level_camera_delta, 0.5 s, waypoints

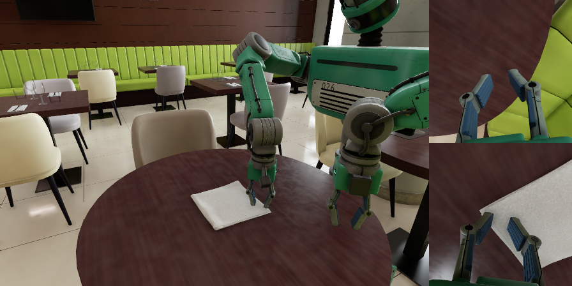R 127 441 609, 0 100 0, -95 0 31, 25. L 269 353 422, 1 100 0, 95 -1 -31, 26. Base. Camera 1219, 0 38 92, 100 1 0

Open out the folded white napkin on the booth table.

R501511495 L500499500 B500500500
